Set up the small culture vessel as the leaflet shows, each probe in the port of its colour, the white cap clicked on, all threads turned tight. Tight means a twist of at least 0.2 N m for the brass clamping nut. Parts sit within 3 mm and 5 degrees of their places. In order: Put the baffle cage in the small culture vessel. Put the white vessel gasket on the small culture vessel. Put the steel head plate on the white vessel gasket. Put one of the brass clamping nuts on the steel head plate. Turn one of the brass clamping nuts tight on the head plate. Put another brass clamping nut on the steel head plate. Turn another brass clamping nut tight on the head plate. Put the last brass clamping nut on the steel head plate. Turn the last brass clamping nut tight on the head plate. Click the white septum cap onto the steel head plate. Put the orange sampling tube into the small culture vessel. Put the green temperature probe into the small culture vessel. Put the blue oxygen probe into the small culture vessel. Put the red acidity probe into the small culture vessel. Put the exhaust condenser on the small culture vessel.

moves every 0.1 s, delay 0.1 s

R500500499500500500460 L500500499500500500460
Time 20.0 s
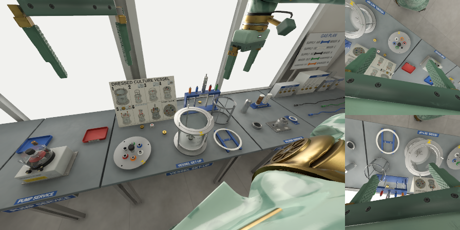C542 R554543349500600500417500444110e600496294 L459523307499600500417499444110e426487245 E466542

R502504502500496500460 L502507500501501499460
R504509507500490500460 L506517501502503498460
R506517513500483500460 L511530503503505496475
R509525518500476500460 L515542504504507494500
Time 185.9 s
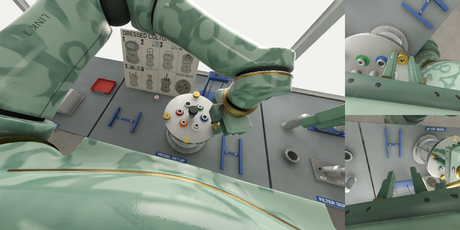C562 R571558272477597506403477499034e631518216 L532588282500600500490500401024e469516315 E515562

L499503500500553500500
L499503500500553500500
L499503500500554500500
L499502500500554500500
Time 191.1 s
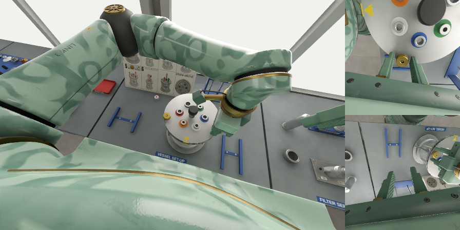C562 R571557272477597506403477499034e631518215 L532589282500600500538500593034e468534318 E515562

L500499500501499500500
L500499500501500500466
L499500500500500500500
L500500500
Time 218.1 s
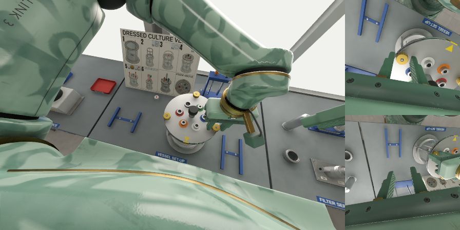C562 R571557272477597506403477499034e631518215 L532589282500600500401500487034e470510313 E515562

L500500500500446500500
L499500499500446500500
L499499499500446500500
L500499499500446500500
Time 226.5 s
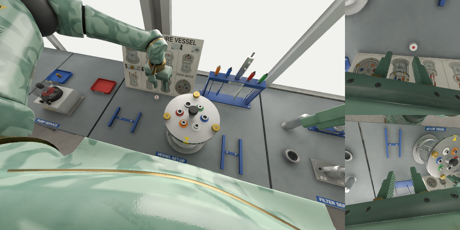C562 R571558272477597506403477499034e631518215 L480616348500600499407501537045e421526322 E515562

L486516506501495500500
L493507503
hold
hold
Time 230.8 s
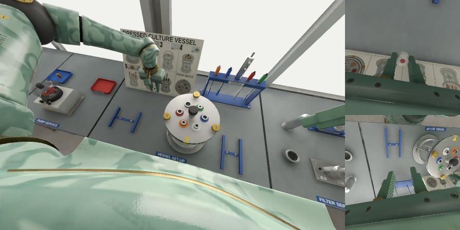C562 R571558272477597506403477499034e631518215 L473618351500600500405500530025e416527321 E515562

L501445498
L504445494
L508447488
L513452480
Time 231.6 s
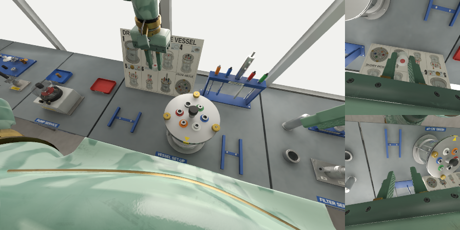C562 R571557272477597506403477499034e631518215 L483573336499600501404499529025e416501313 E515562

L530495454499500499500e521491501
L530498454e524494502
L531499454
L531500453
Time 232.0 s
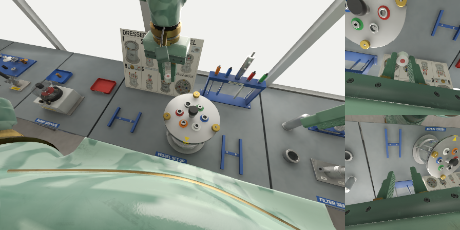C562 R571557272477597506403477499034e631518215 L495571318500600501404499529025e424498314 E515562

L531500454
L530501454
L529504456499500500500
L526514462
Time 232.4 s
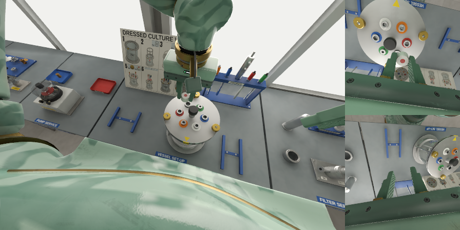C562 R571557272477597506403477499034e631518215 L509571295500600500404500529025e444496314 E515562

L521524469
L513525482500500499500
L505521493
L500512498
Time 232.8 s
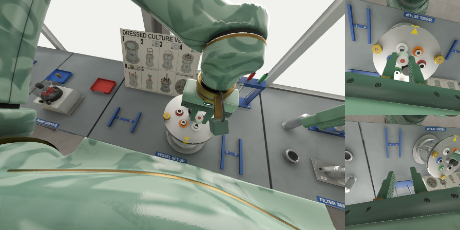C562 R571557272477597506403477499034e631518215 L517579285499600500404499529025e454499314 E515562

L500504499
hold
hold
L499506500
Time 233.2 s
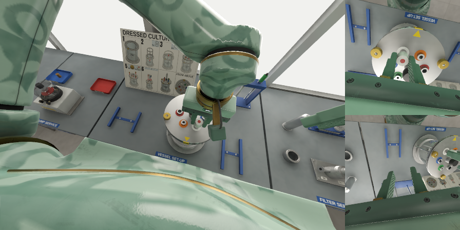C562 R571557272477597506403477499034e631518215 L517583284500600500404500529025e456501315 E515562

L498512501
L499512501
L500508500
L500504499
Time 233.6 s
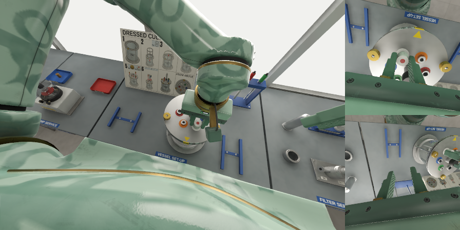C562 R571557272477597506403477499034e631518215 L517587285500600500404500529025e457504315 E515562

hold
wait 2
L500500500
L500501500
hold
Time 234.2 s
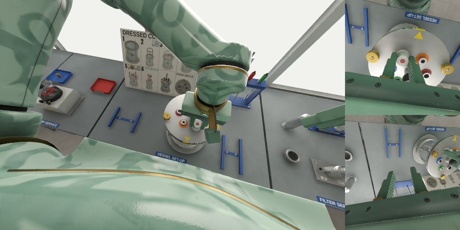C562 R571557272477597506403477499034e631518215 L517588284500600500404500529025e457504315 E515562

hold
L499501500500495500500
L499500500500489500500
L499500500500485500500
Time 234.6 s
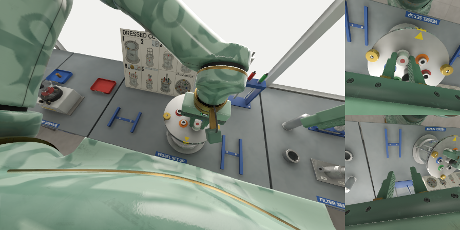C562 R571557272477597506403477499034e631518215 L517588285500600500402500521025e457505316 E515562

L500501500500483500500
L500501500500485500500
L499501500500489500500
L499504500
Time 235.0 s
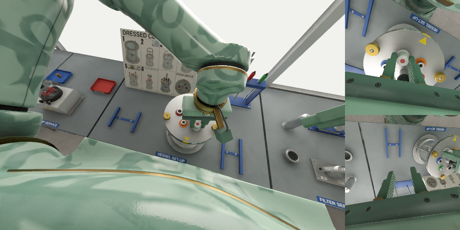C562 R571557272477597506403477499034e631518215 L517588285500600500400500501025e457505316 E515562

L499507500
L499509500
L499511500500500501500
hold
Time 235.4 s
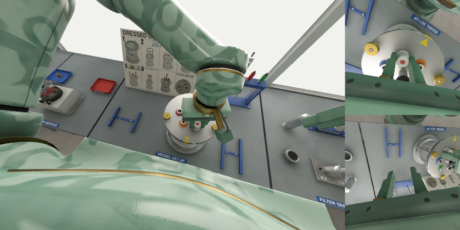C562 R571557272477597506403477499034e631518216 L517589285500600500400500499026e457506316 E515562

hold
L500501500
L500498500
hold
hold
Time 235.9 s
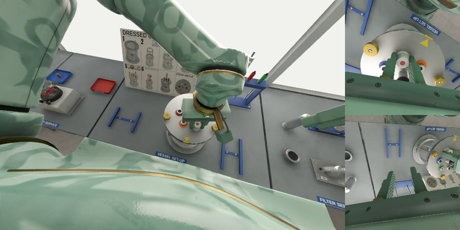C562 R571557272477597506403477499034e631518215 L517590284500600500400500499025e457506316 E515562

hold
L500497500
L500496500
L499496500
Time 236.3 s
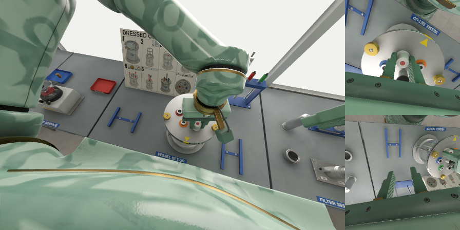C562 R571557272477597506403477499034e631518215 L517589285500600500400500499025e457506316 E515562

L500496500
L500497500
hold
hold
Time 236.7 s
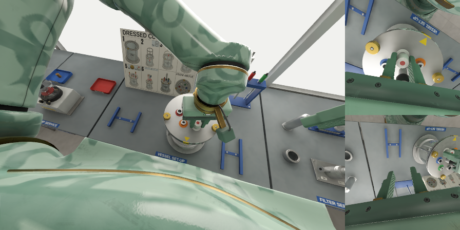C562 R571557272477597506403477499034e631518215 L517588285500600500400500499025e457505316 E515562

L500503499
L500507499
hold
L499501499500500500510
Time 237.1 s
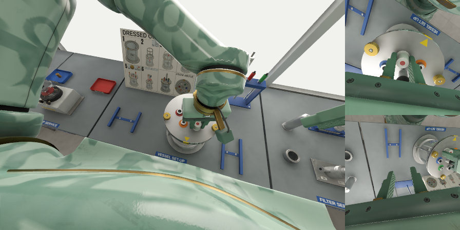C562 R571557272477597506403477499034e631518215 L517590284500600500400500499025e457506316 E515562

L499500499500500500508
hold
hold
L500498500
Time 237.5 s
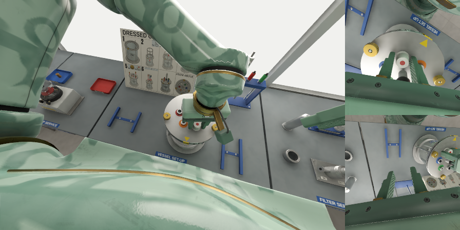C562 R571557272477597506403477499034e631518215 L517590284500600500400500499033e457506316 E515562

L500492500
L499485499
L499483499
L500485500
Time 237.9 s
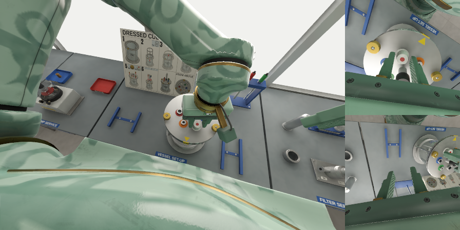C562 R571557272477597506403477499034e631518215 L517585284500600500400500499033e456504316 E515562

L500491500
hold
hold
L500500499500500500467
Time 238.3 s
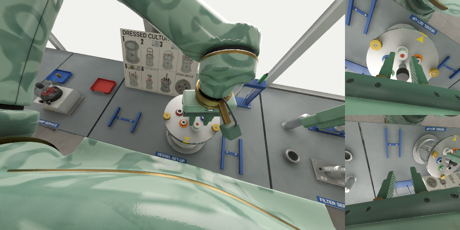C562 R571557272477597506403477499034e631518215 L517582284500600500400500499033e455502315 E515562

hold
hold
hold
L499501500
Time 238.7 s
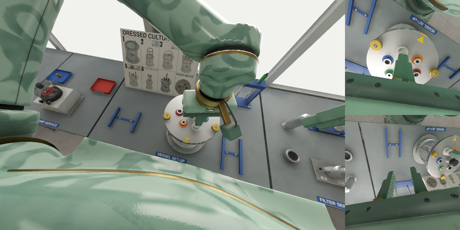C562 R571557272477597506403477499034e631518215 L517582284500600500400500499000e455502315 E515562

L499504500
L500507500
L500508500
L500508500
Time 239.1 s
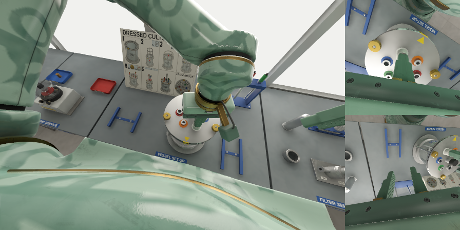C562 R571557272477597506403477499034e631518215 L517585284500600500400500499000e456503315 E515562

L500510500
L499513500
hold
L499513499
hold
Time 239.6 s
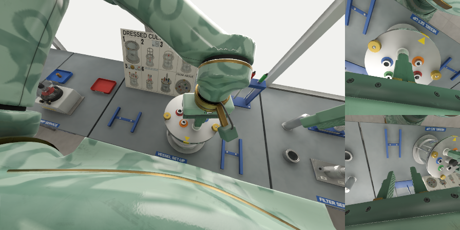C562 R571558272477597506403477499034e632518216 L517585285500600501400500499000e456503316 E515562

hold
L499508499
L499503499
L499499499
L500496499499500500536
L500495499
